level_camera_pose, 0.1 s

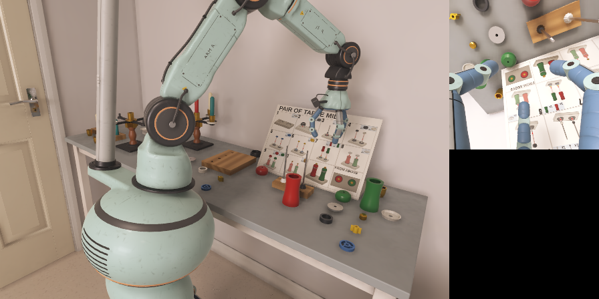R 353 247 862, 0 100 0, -1 0 100, 74, tips 0 -45 147, 39 22 146, -39 22 147. Base. Camera 475, 1 33 94, 100 -3 0
R588562465500600500499500600074t500500500i500500500m500500500 B500500500

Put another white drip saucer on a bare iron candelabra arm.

R601565457500600500481500598074t500499500
